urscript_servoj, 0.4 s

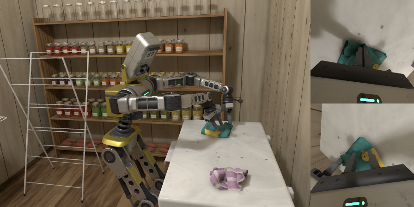R joints 96 4 -101 77 -100 61 -67, 530 95 920, 37 25 -90, -49 -77 -41, 34. L joints 92 43 -99 70 -72 66 36, 578 234 894, 15 -33 -93, 21 -91 36, 3. Torso joints 368. Base. Camera 724 -1401 1535, -35 89 -30, 93 36 -4
servoj([1.6776, 0.0625, -1.7653, 1.3424, -1.7400, 1.0664, -1.1697]) # right
rq_move(177) # right
servoj([1.5981, 0.7530, -1.7349, 1.2198, -1.2526, 1.1570, 0.6369]) # left
rq_move(249) # left
set_torso([0.368])
set_base([0.000, 0.000, 0.0000])

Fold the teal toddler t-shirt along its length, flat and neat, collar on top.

servoj([1.7297, -0.0661, -1.7209, 1.3532, -1.6375, 1.1920, -1.3029]) # right
rq_move(163) # right
rq_move(242) # left
set_base([0.000, 0.000, -0.0002])
